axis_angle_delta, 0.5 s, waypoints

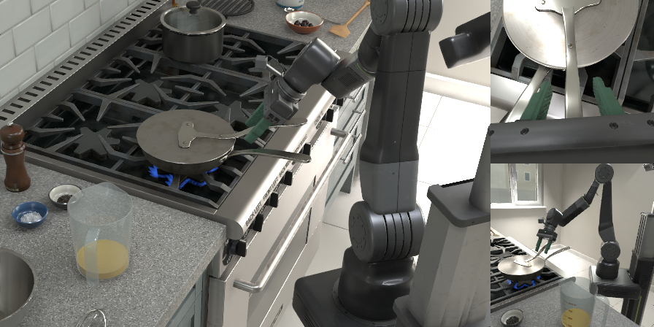R 467 112 100, 22 52 -83, 91 -41 -1, 54. Camera -939 767 1086, 75 -34 -57, -38 -92 6

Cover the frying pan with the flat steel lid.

position: -2.2 -4.8 8.4; rotation: -0.95 0.31 -0.01 3.4; gripper: 11.0
